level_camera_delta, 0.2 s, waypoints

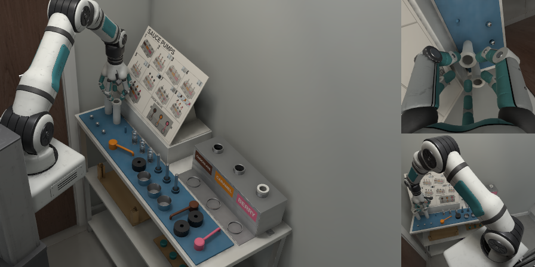R -231 1175 1621, 0 100 0, -77 0 64, 52, tips 0 -34 146, 33 -10 146, 20 28 147, -20 27 146, -32 -11 146. Base. Camera 1330, 6 64 77, 100 -9 0

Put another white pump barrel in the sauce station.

R500500499500500500501t500500500i501500500m501500500r500500500l500500500 B500500500
